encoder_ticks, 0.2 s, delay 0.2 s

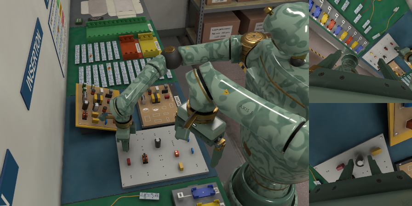R joints 89 22 -94 65 112 -93 85, 601 -156 32, 0 0 -100, -22 -97 0, 42. L joints 148 36 -113 104 162 -108 125, 437 165 359, 0 0 -100, 50 -87 0, 110. Torso joints 277. Base. Camera 627 589 931, -14 -72 -68, -98 20 -1
3058,2295,980,2783,3319,986,3013,42,3728,2458,763,3233,3895,818,3465,110,277,0,0,2048

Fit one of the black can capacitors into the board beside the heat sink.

3059,2291,979,2778,3321,982,3014,0,3728,2458,763,3233,3896,818,3465,110,277,0,0,2048
